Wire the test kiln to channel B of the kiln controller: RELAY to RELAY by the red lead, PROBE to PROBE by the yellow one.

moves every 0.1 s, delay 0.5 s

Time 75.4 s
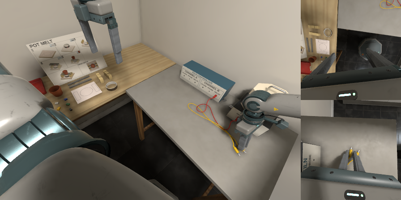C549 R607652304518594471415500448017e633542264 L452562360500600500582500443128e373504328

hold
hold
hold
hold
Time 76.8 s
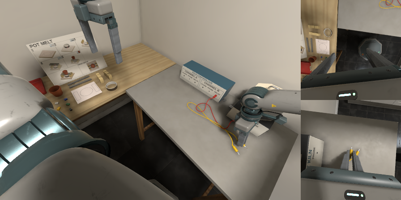C549 R605644310522594474424500435012e629536268 L452562360500600500582500443128e373504328

R479494541501475500500
R479496540501475500500
R480498539500475500500
R480499539501475500500
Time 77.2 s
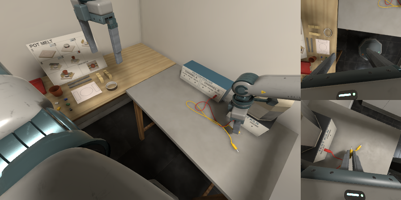C549 R599637323528594481445500417012e621533276 L452562360500600500582500443128e374503328

R480500540501475500500
R480500540501475500500
R480501541501475500500
R480502541501475500500
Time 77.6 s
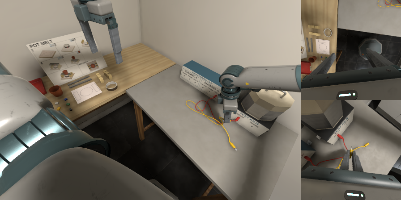C549 R592635337533594490470500405012e613533283 L452563360500600500582500443128e374503328

R481502542501475500500
R481503543501475500500
R483504544500475500500
R486507546500474500500
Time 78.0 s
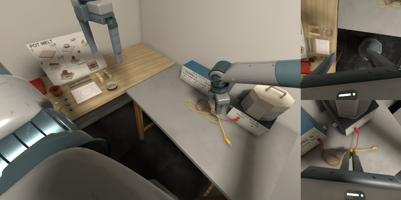C549 R585636350534594499498500400012e606536289 L452563360500600500582500443128e374503328

R496511545501475500500
R507515542501475501500
R517517535501478500500
R523515528501482500500
